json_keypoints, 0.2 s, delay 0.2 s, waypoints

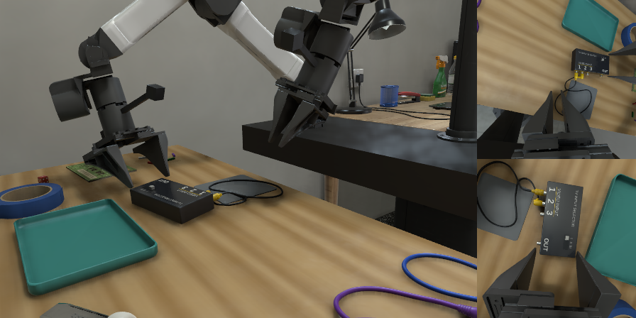R 469 -286 45, -9 36 -93, 97 25 0, 75. L 321 -100 120, 46 -13 -88, 38 -87 32, 16. Camera 686 341 243, -53 -81 -26, -83 56 -4
{"right": {"points": [479.4, -329.7, 156.3, 422.8, -298.3, 44.6, 514.9, -274.7, 45.0]}, "left": {"points": [266.5, -85.0, 225.6, 328.0, -115.7, 125.6, 314.3, -84.8, 114.1]}}

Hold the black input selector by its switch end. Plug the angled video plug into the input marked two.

{"right": {"points": [453.7, -330.9, 186.0, 395.8, -299.7, 75.0, 487.6, -275.2, 74.6]}, "left": {"points": [265.4, -84.6, 225.7, 328.2, -115.0, 126.5, 314.5, -84.3, 114.8]}}
